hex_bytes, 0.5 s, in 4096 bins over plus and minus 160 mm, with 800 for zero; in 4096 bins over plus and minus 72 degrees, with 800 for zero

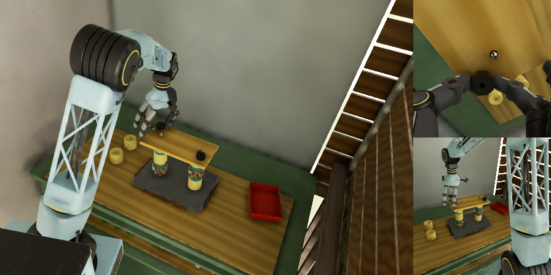R -93 796 1023, -1 100 -1, -86 -1 -52, 29, tips 0 -27 176, 30 95 176, 0 25 178, -30 94 176. Camera 1062, 8 64 77, 99 -12 0

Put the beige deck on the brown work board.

7FF7F783A800800800CAF800744843800800800800926867800800800
